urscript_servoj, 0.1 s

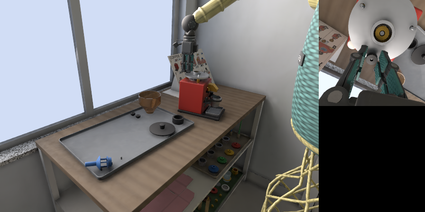R joints 139 59 15 110 -75 -56 -150, 643 -494 1027, 0 0 -100, -1 100 0, 29. Torso joints 787. Base. Camera 301 628 1327, 38 -83 -42, -91 -42 1
servoj([2.4340, 1.0285, 0.2613, 1.9112, -1.3107, -0.9714, -2.6251])
rq_move(190)
set_torso([0.787])
set_base([0.000, 0.000, 0.0000])

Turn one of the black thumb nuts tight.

servoj([2.4343, 1.0280, 0.2616, 1.9111, -1.3091, -0.9719, -2.6256])
rq_move(228)
set_base([0.000, 0.000, 0.0001])
